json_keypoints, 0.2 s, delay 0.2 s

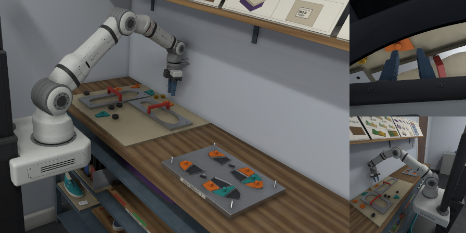R 712 122 85, -1 -1 -100, -24 -97 1, 28. Base. Camera -442 -1271 763, 59 69 -41, 78 -62 9
{"arm": {"points": [712.5, 122.9, 204.7, 717.5, 145.6, 84.5, 705.7, 98.6, 84.9]}, "base": [0.0, 0.0, 0.000]}

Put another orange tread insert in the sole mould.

{"arm": {"points": [717.1, 141.8, 176.7, 722.0, 165.4, 56.7, 711.3, 118.2, 56.7]}}
